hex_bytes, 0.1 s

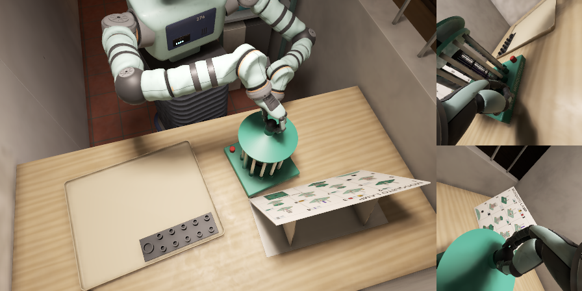R 146 726 451, 0 100 0, 72 0 -70, 23, tips 12 21 104, 20 56 106, 5 58 106. L 161 965 594, -3 100 -5, 29 5 96, 0, tips 28 -66 80, 24 -92 102, 4 -34 54. Base. Camera 1000, 0 89 46, 100 1 0

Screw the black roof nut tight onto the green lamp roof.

8048028007FD7FE80FE4E7FD7EE807800800800800800800800800800800800800FFF800800800800800800800800800800800800
